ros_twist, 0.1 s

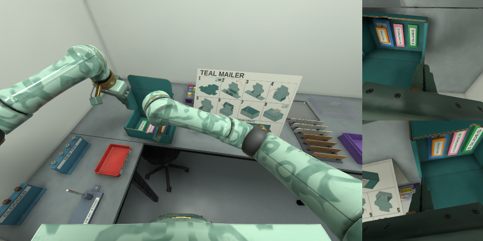R 497 40 144, 63 -7 -77, 11 99 0, 2. L 545 244 172, 27 -8 -96, 35 94 2, 2. Base. Head 0 50. Camera 136 1 531, 64 0 -77, 0 -100 0

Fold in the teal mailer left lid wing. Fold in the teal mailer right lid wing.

right_twist: {linear: {x: 0.003, y: 0.039, z: -0.005}, angular: {x: -0.01, y: -0.07, z: -0.64}}
right_gripper: {position: 0.000}
left_twist: {linear: {x: -0.012, y: -0.035, z: -0.006}, angular: {x: -0.06, y: -0.02, z: 0.63}}
left_gripper: {position: 0.000}
cmd_vel: {linear: {x: 0.000, y: 0.000}, angular: {z: 0.00}}
head: {pan: 0.00, tilt: 0.00}
